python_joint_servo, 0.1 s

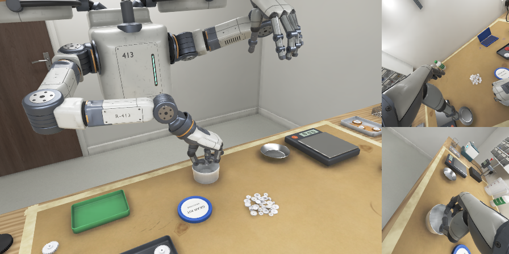R joints 75 21 -90 99 77 -49 -3, 386 90 40, 0 0 -100, 17 99 0, 1, tips 18 34 106, 19 56 108, 6 45 65, -10 42 58, -22 41 52. L joints 116 61 -74 106 87 -97 44, 435 234 344, 0 0 -100, -100 0 0, 96, tips 15 12 123, 21 -106 124, 4 -106 125, -13 -107 122, -28 -104 102. Torso joints 624. Camera 926 -177 444, -84 35 -42, 41 91 -6
right.servo_j([1.307, 0.375, -1.578, 1.723, 1.348, -0.860, -0.057])
right.gripper.move(0.001)
right.move_thumb(0.018, 0.034, 0.106)
right.move_index(0.019, 0.056, 0.108)
right.move_middle(0.006, 0.045, 0.065)
right.move_ring(-0.010, 0.042, 0.058)
right.move_little(-0.022, 0.041, 0.052)
left.servo_j([2.023, 1.071, -1.295, 1.851, 1.510, -1.698, 0.766])
left.gripper.move(0.096)
left.move_thumb(0.015, 0.012, 0.123)
left.move_index(0.021, -0.106, 0.124)
left.move_middle(0.004, -0.106, 0.125)
left.move_ring(-0.013, -0.107, 0.122)
left.move_little(-0.028, -0.104, 0.102)
torso.move(0.624)

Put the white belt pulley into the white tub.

right.servo_j([1.292, 0.373, -1.585, 1.713, 1.335, -0.846, -0.064])
right.gripper.move(0.000)
right.move_thumb(0.018, 0.038, 0.104)
right.move_index(0.020, 0.053, 0.106)
right.move_middle(0.006, 0.044, 0.065)
right.move_ring(-0.010, 0.041, 0.058)
right.move_little(-0.021, 0.041, 0.053)
